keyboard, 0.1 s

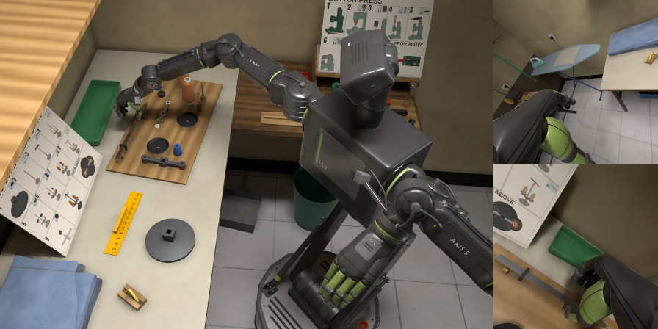R -405 1209 1283, 0 100 1, -98 0 20, 40, tips 15 19 124, 21 74 125, 4 74 125, -12 75 122, -28 77 109. L 218 864 457, 0 100 1, 80 0 60, 96, tips 15 12 123, 21 -106 124, 4 -106 125, -13 -107 122, -28 -104 102. Base. Camera 1311, 2 75 66, 100 -2 0

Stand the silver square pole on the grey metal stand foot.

R> f1 x1
